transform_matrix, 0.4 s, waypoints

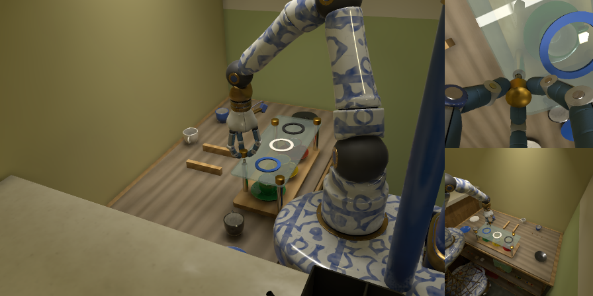R 414 -165 185, 0 0 -100, -62 78 0, 20, tips 0 -19 145, 16 8 146, -16 8 146. Base. Camera -33 745 839, 42 -74 -53, -89 -45 -7
matrix: -0.782 -0.623 0.003 0.414 -0.623 0.782 -0.003 -0.165 0.000 -0.005 -1.000 0.185; gripper: 0.020; thumb: 0.000 -0.019 0.145; index: 0.016 0.008 0.146; middle: -0.016 0.008 0.146
base: 0.000 0.000 0.000

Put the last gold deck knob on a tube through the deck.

matrix: -0.788 -0.616 -0.002 0.414 -0.616 0.788 -0.003 -0.166 0.003 -0.001 -1.000 0.165; gripper: 0.006; thumb: 0.000 -0.006 0.140; index: -0.002 -0.002 0.136; middle: 0.001 0.000 0.137
